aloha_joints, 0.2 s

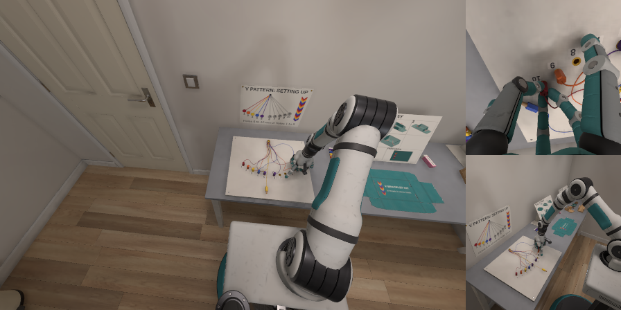R joints 16 50 101 8 27 -52, 580 -134 843, 5 5 -100, 88 47 7, 9, tips 0 -11 145, 90 -29 145, 8 11 145, -8 10 145, -89 -29 145. Torso joints 767. Base. Camera 14 194 1704, 58 6 -81, 10 -100 0
[0.285, 0.880, 1.754, 0.148, 0.477, -0.907, 0.06, 0.000, -0.011, 0.145, 0.090, -0.029, 0.145, 0.008, 0.011, 0.145, -0.008, 0.010, 0.145, -0.089, -0.029, 0.145, 0.767, 0.000, 0.000, 0.000]

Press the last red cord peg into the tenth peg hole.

[0.284, 0.883, 1.754, 0.145, 0.478, -0.904, 0.00, 0.000, -0.012, 0.145, 0.090, -0.029, 0.145, 0.009, 0.011, 0.145, -0.007, 0.010, 0.146, -0.089, -0.029, 0.145, 0.766, 0.000, 0.000, 0.000]
